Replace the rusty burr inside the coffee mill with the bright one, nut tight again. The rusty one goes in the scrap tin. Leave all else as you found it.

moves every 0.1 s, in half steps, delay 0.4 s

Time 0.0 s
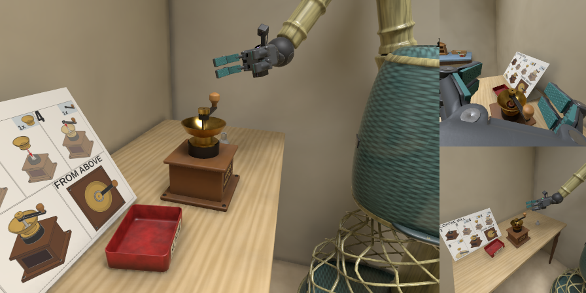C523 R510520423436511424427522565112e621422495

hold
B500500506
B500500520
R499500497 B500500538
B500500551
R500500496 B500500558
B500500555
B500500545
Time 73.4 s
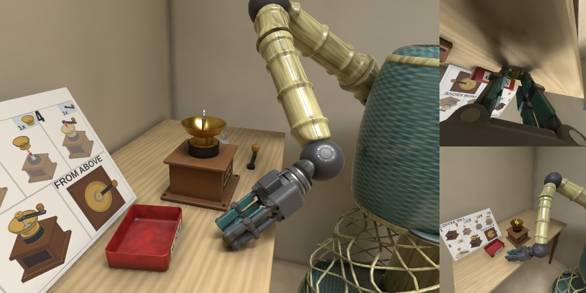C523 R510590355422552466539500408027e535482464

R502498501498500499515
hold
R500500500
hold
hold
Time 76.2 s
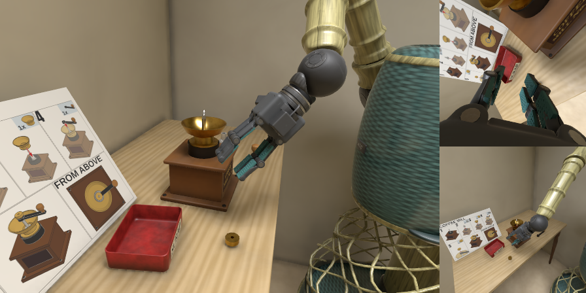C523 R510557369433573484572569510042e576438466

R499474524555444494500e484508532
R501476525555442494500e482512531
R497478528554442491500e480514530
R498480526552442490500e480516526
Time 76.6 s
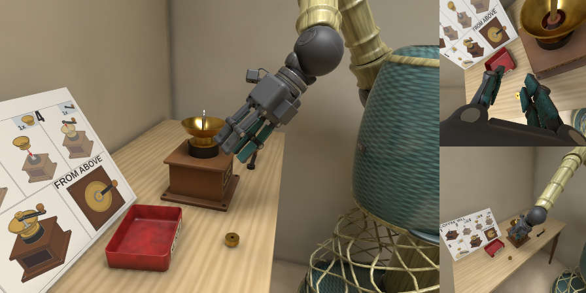C523 R510552373438578491562556555042e571441476

R501478525551442487500e480516526
R500478527550442485500e480516523
R498478526548440484500e480516522
R498480526546440483500e479518521
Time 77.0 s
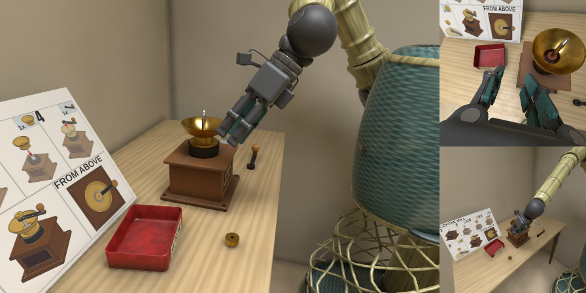C523 R509547380445584500528518594042e567443483

R500480527545440482500e480518519
R501478525544438479500e480518517
R498484526542440478500e479520514
R494496526537446478500
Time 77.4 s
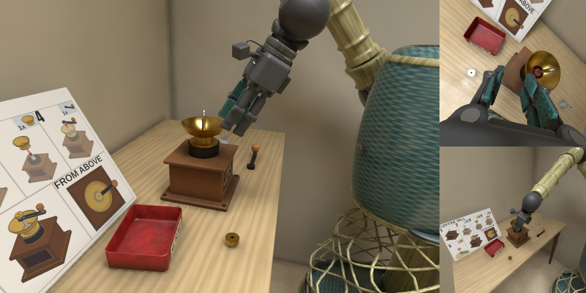C523 R509542385452587509490485598042e562446489

R488510523529458483500
R487524518516476490500
R489526513506490496500
R494514504
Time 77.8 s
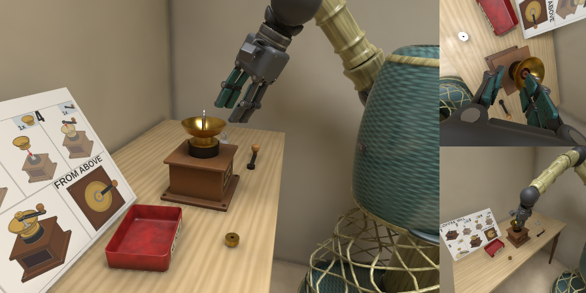C523 R509538391460590519440459569042e558451493

hold
R501500498500500500500
hold
R498506504500500500490
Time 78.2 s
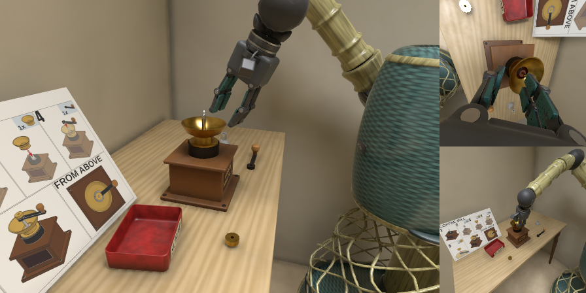C523 R507542396463590523424457548042e554454494

R495516506
R490526506e486514502
R487532509e483518503
R487532509e486516502
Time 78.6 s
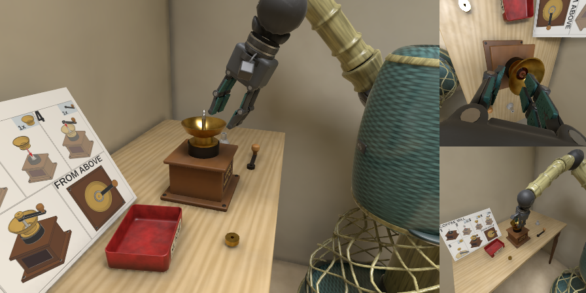C523 R507542396463590523424457548042e554454494

R489526508
R494518504
R496510503
hold
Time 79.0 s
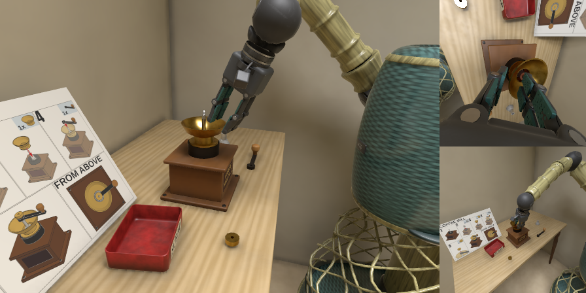C523 R505547397463590523424457548032e552457495

hold
hold
R501500498500500500468
hold
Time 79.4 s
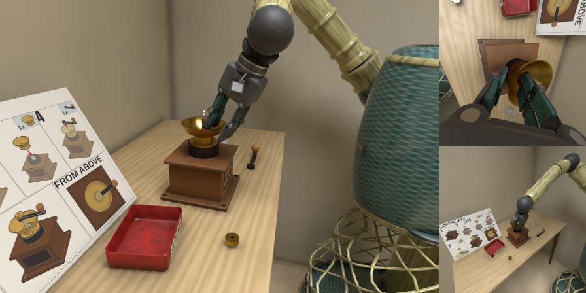C523 R503551398463590523424457548032e550459495

hold
hold
hold
hold
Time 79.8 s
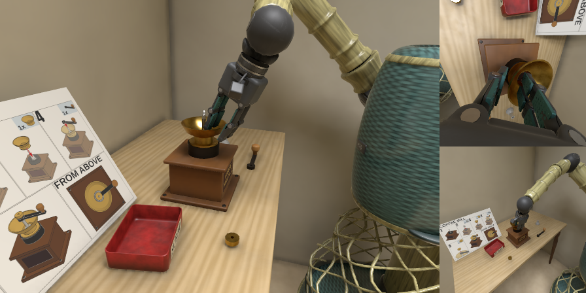C523 R503551398463590523424457548024e550459495

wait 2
R500480500
R500456500
R500436500500500500500e517484511
R503426499e520482510
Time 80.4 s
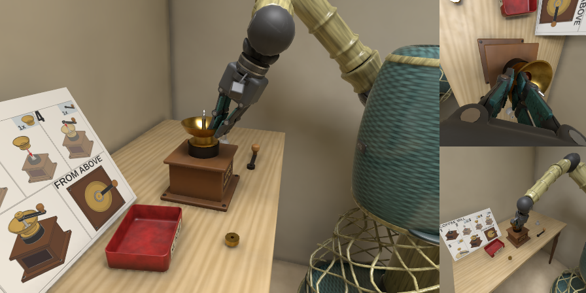C523 R503551398463590523424456548009e551458495

R500426500e521478506
R500426500e521478506
R496426504502502501500e521480506
R489434513502504501500
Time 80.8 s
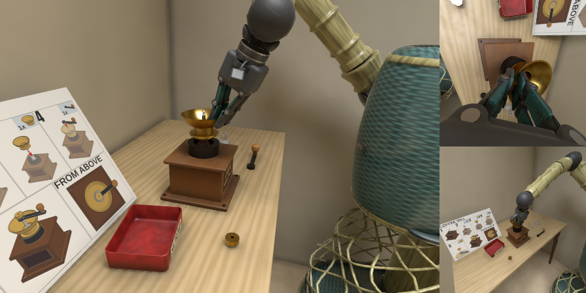C523 R503546398464590523424457548009e553456497

R475458532500508500500
R460486554500514500500
R447524570500518500500e488518539
R444556573500518500500
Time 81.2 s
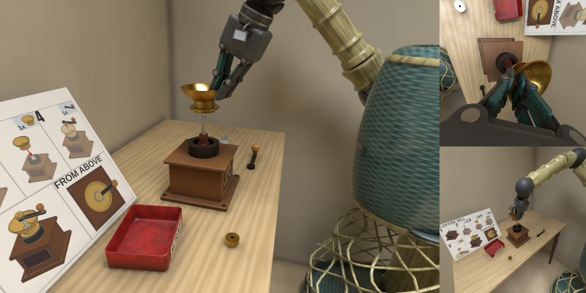C523 R503528399464590523424457549009e557452498

R447572572500518500500
R449578571500518500500e475534532
R451578567501518503500e472536529
R452584565502518501500e472538524
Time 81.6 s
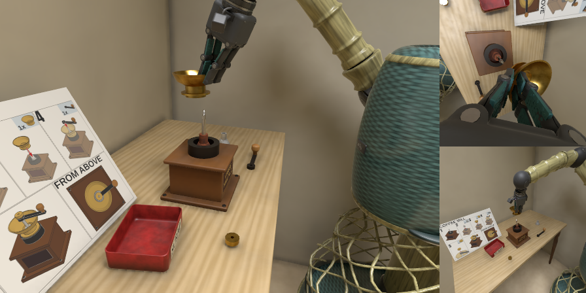C523 R496523407466590526428457554009e558453504

R453586564502516501500e474538521
R454586562502516501500e474538521
R454586562501516503500e473540518
R457586559501516503500e472542515
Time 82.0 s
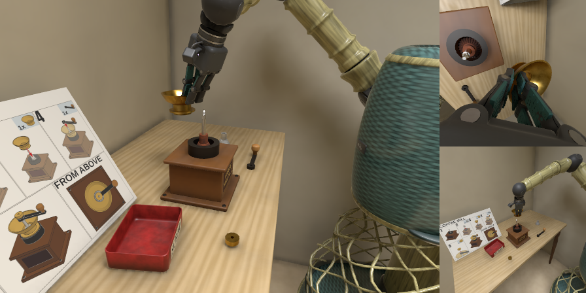C523 R483541425471591530437458565009e552460512

R465586548502512501500e473542509
R475580532502508501500e474538503
R488564514e479530498
R498544504
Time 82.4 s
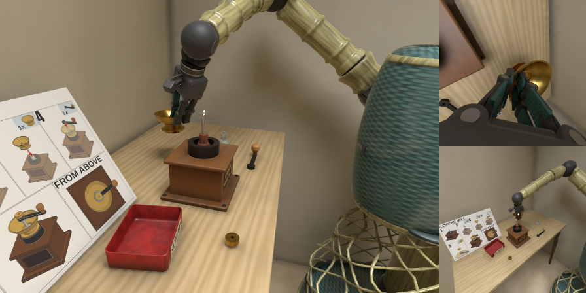C523 R473560439475590534445457572009e546469516

R502522501
hold
hold
hold
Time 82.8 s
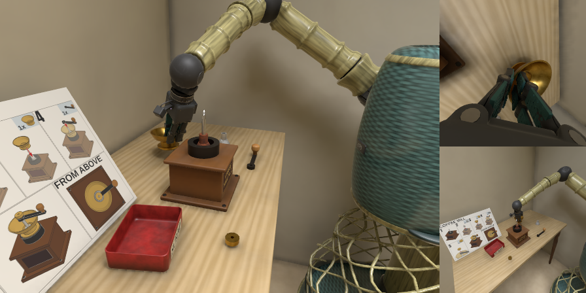C523 R467576446477590537450457575009e540477518

hold
R501498498
R501502498
R499506497501502503500
R499508497
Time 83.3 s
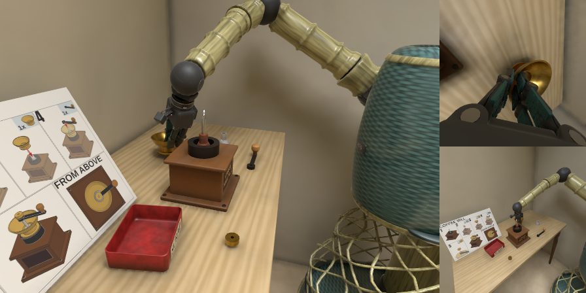C523 R467581447477590536450457575009e540478518

R501508498502500501500
R502508501
R500508500
R500508500
R500498500
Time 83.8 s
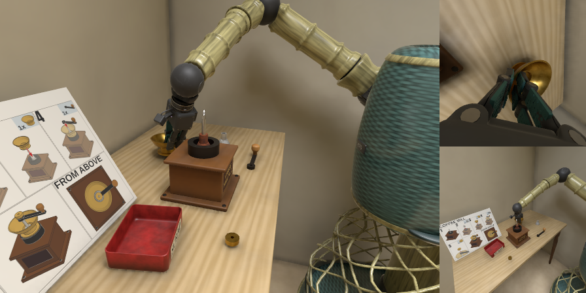C523 R467582446476590537451456576009e539479517

hold
hold
hold
hold
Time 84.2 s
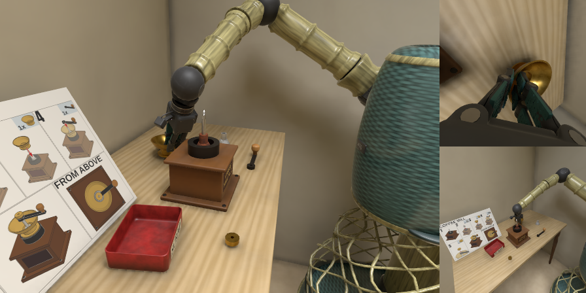C523 R467584446475589538452455575009e539479516

R501498498
R501500498500500500523
hold
hold
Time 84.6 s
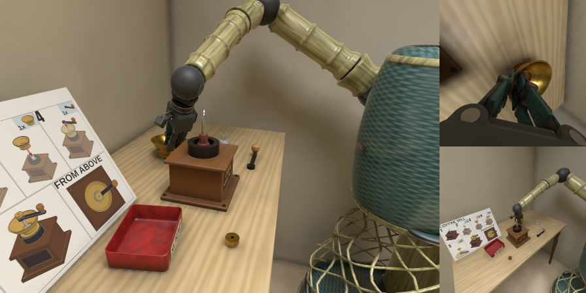C523 R467583447476590537451456575009e539479517

hold
hold
hold
R501494498
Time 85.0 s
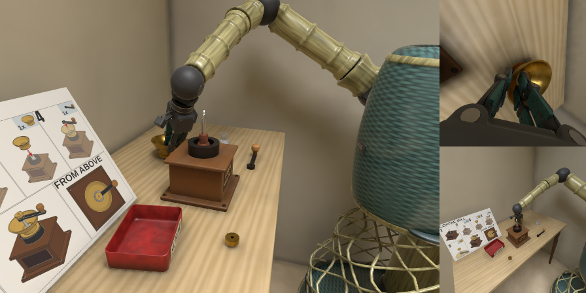C523 R467583446476590537451456575025e539479516

R507476490
R514454480
R520428470499502502500e519468494
R524410461496504503500e525462495
R528402458494506504500e530456493
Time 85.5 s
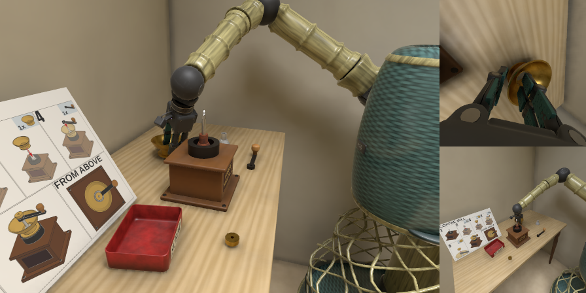C523 R467583446476590537451456575032e539479516

R530396452490508506500e536452491
R532394449487512509500e538452492
R531398446483516512500e538454496
R529400445477520515500e538456499
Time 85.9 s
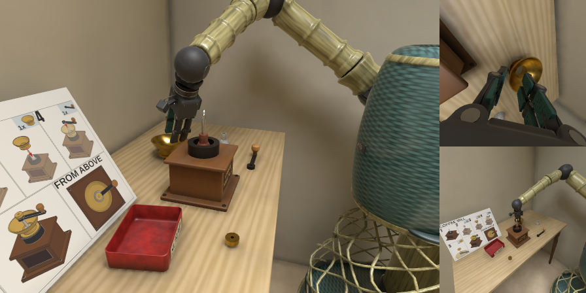C523 R470571441475590537452456576032e543472515

R534402441471526517500e541456503
R540408433464532518500e541458503
R540434428461534521500e536466500
R541494426460534518500
